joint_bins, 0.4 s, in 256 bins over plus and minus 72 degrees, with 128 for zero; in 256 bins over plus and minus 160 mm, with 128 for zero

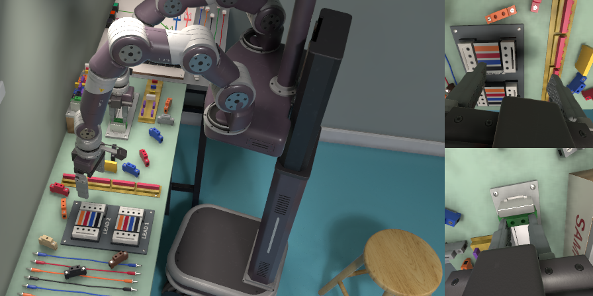R joints -29 57 31 66 0 27 -74, 452 30 56, 0 0 -100, 97 22 0, 29. L joints 28 40 27 97 0 15 -28, 389 365 123, 1 1 -100, 0 -100 -1, 94. Torso joints 803. Base. Camera -127 1296 1378, 12 -69 -72, -95 -28 11

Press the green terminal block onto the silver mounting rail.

128 133 127 124 128 128 128 1 128 129 128 127 128 129 128 255 128 128 128 128
